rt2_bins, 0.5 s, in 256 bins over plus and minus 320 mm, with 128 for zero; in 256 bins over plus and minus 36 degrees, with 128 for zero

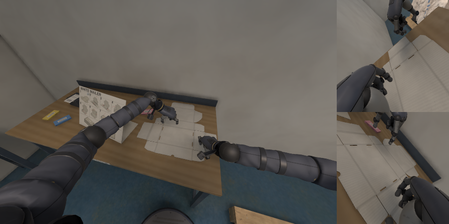R 461 -151 892, 5 1 -100, 95 31 5, 29, tips 16 16 108, 16 77 107, 6 44 74, -10 40 66, -22 39 60. L 615 46 927, 14 -1 -99, 2 100 -1, 52, tips 15 -1 124, 15 -93 125, 6 -44 74, -10 -40 66, -22 -39 59. Base. Head 6 43. Camera 132 9 1481, 72 7 -69, 10 -100 0

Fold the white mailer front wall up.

0 128 128 128 128 128 128 177 128 128 128 128 128 128 128 128 128 128 128 128 128 128 128 130 124 123 129 127 113 114 128 128 128 128 128 128 128 128 128 128 128 128 128 128 128 128 128 128 128 128
